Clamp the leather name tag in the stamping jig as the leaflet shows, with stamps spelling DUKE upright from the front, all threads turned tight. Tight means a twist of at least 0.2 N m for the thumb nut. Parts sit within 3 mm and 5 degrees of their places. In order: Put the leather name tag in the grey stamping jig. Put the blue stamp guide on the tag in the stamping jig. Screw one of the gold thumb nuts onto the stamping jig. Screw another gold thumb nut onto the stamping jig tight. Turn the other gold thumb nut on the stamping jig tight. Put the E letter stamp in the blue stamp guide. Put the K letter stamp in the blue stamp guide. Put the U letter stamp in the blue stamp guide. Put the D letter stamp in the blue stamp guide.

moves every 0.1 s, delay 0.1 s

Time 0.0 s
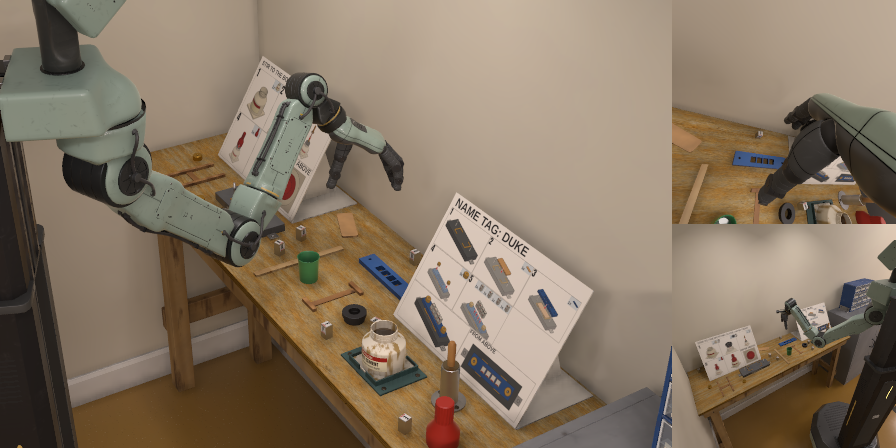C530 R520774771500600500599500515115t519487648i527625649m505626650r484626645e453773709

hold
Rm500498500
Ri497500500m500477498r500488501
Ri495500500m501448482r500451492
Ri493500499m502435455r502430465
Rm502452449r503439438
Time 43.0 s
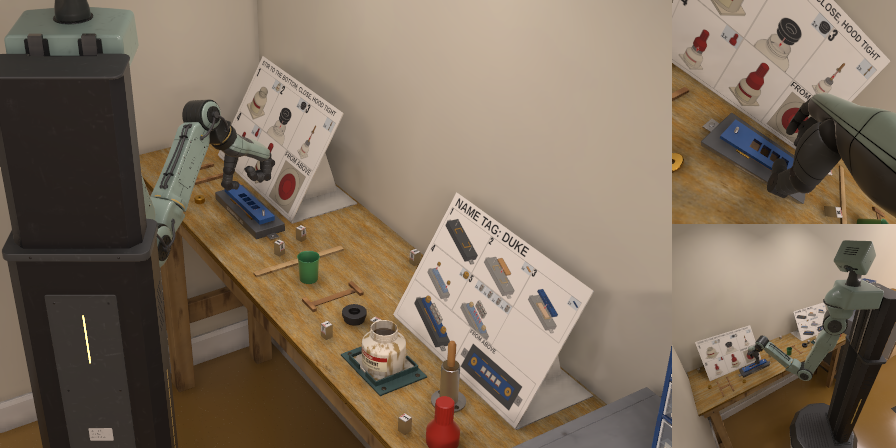C530 R450813834499600500584501554031t521521630i521591632m508553590r487548579e402799744

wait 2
Rt501498504i500504506m500500505
Rt502490514i502515515m499505526
Rt500477518i504526517m498531550
Rt499470512i506527510m499560552
Rt500478504i506514503m499565532
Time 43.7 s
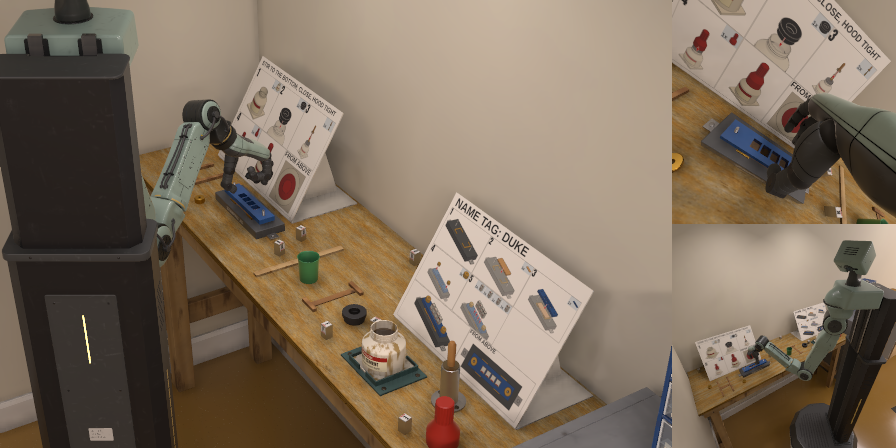C530 R450813834499600500584501554053t523511644i523607647m507558618r487548579e402799744

Rt498489500i505504501m503540510
Rt498496499i504503499m502520500
Rt498498500
Ri501503499
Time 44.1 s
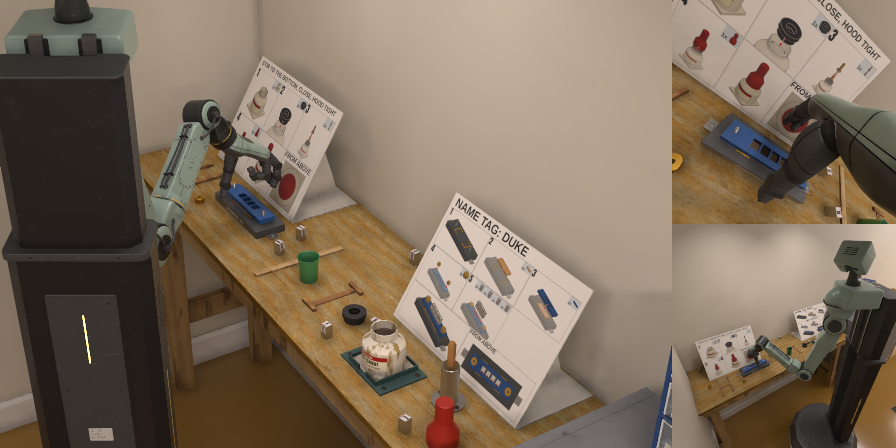C530 R450813834499600500584501554115t520488648i530622650m508621650r487548579e402799744

Rt500502501i500497501m500498500
R499499501t500505501i500492501m500494500
R497498501500499500500t500509501i500489501m500490500
R495495502500497500500t500511500i500489500m500489500
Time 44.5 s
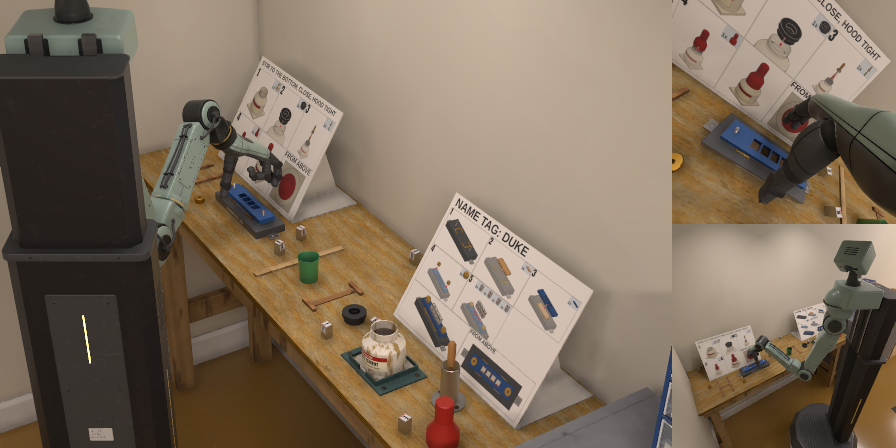C530 R450813834499600500584501554114t519489648i531621650m508622649r487548579e402799744

R493493504500495500500t500509500i500490500m500489500
R490491506500493500500t500507500i500490500m500489500
R486490507500492500500i500489500m500489500
R484489508500491500500t500502498i500489500m500489500
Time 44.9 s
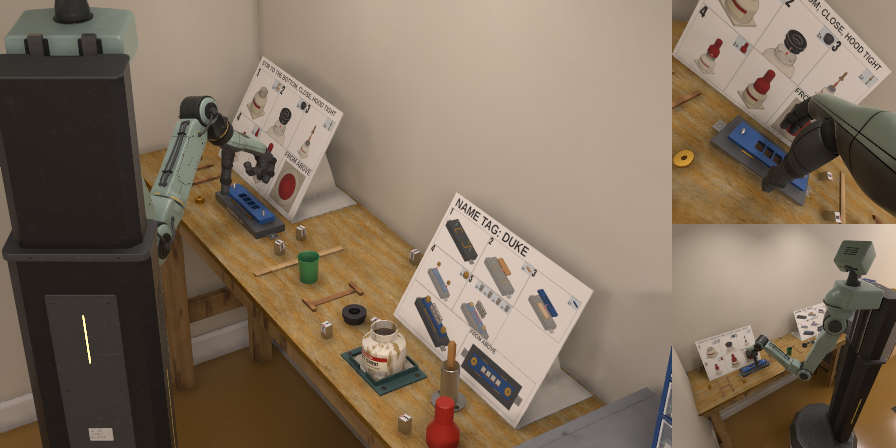C530 R446809836499600500579501562084t520503650i531605650m508607649r487548579e402798746

R482490509500490500500t500505500i500489500m500489501
R481492510500489500500t500508500i500489500m500489500
R480494510500489500500t500510500i500489500m500489500
R480497510500489501500t500511500i500495500m500495500
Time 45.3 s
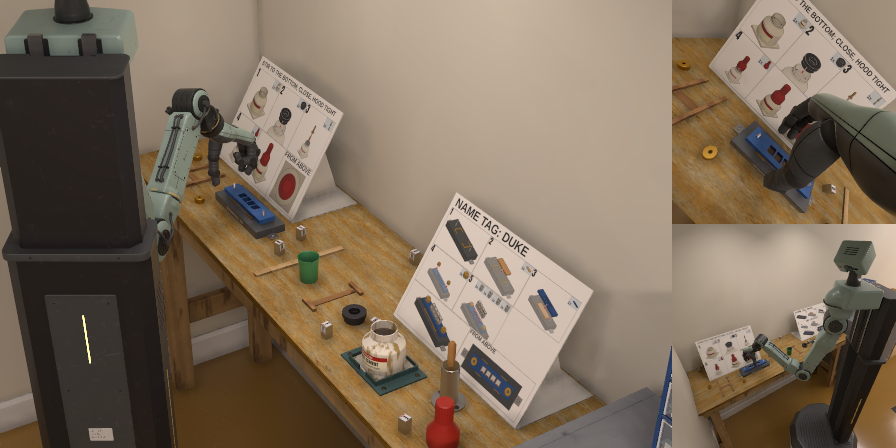C530 R439806839500600500570500572068t520507649i531593650m508595650r487548579e401798747

R480500510500489501500t500511500i500495500m500495500
R480504510500489500500t500511500m500496500
R482507510501490500500t500511500
R484511508501490500500t500506499i500495499m500496499r500500499
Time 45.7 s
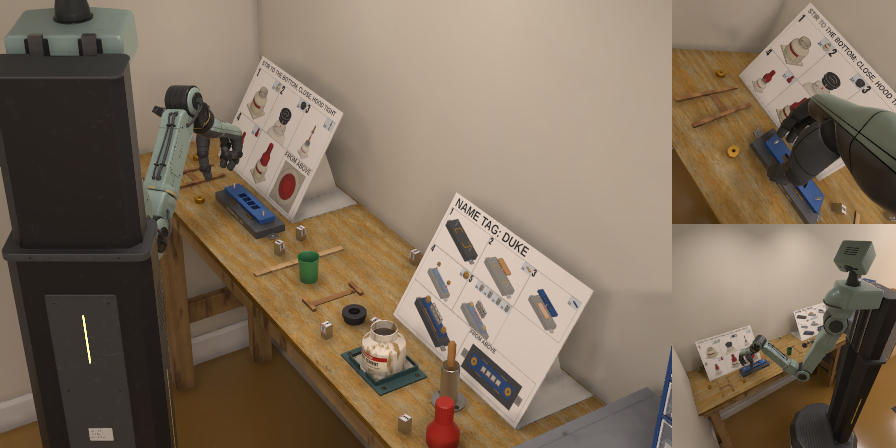C530 R430806844500600499556501583047t520520649i531586650m508587650r487548579e400798748

R485514507500489500500t500499500i500499500m500499500r500500501
R487517506500489500500t500501500i500501500
R488519506500489501500t500507499i500499500m500498500r499500500
R490519506501490501500t501519496i499492498m500492497r500500497
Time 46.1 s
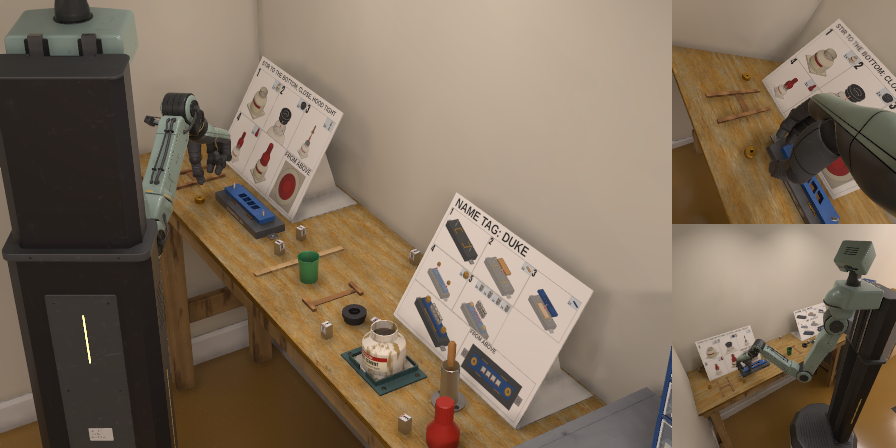C530 R423812847500600499542500591040t519524649i531583650m508584650r487548580e398799746

R491518505501491500500t500501500i500501500m500501500r500500499
R492515503500493500500r500500501
R493511503500494500500r500500502
R496508502501496500500
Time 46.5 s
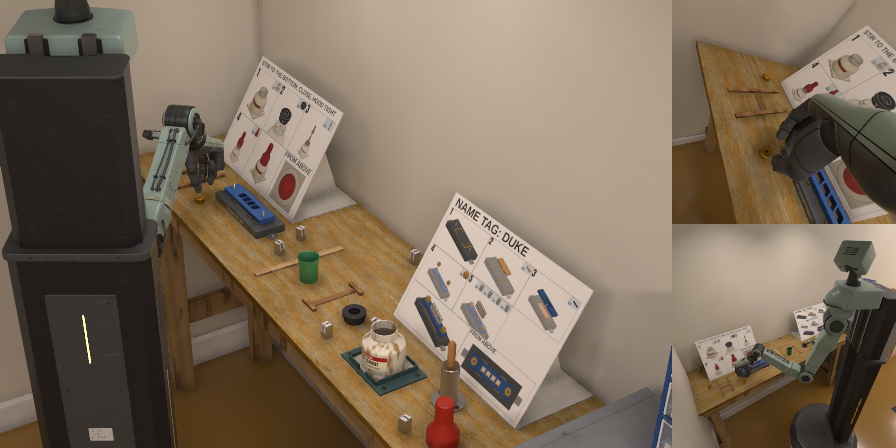C530 R419820849500600499529501596032t520532648i530583650m508583649r486548579e398799744

R497504502501498500500
R499502501
hold
R500500499
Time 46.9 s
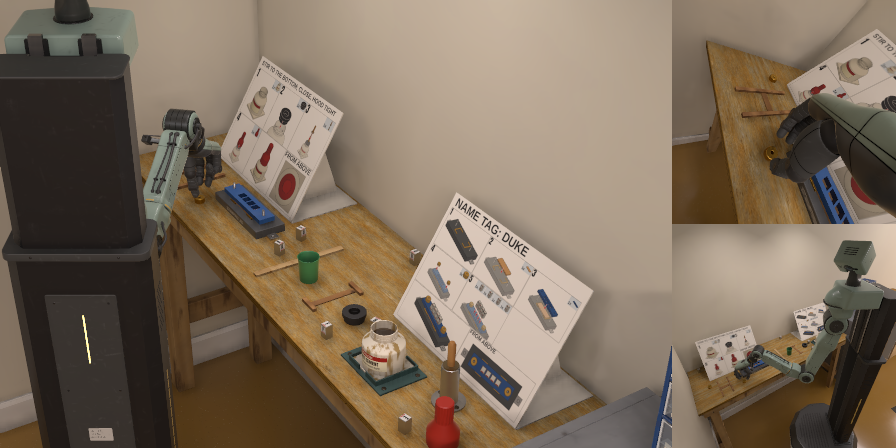C530 R417822850500600500525500597038t519528649i531585650m508585650r486548580e397800743

hold
hold
R499503500
R498507500
R498513500500499501500
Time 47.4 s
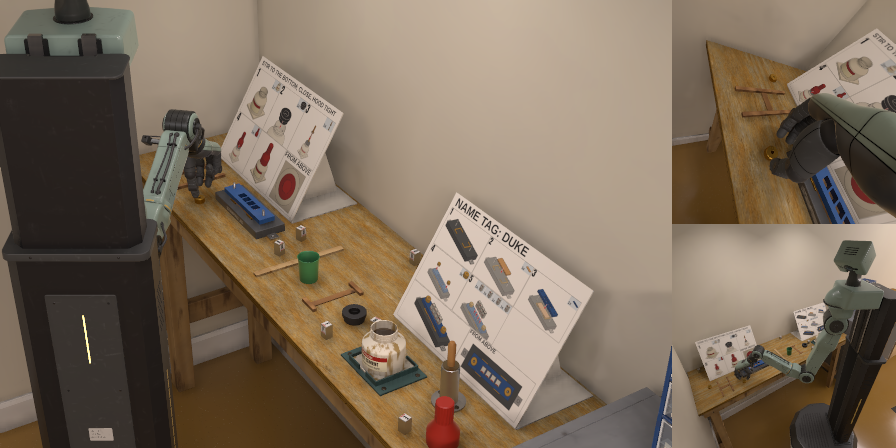C530 R417823850500600500525500597038t519528649i531585650m508585650r486548580e397800743

R498516500
R499513500500500500500
R499508500
R500504500
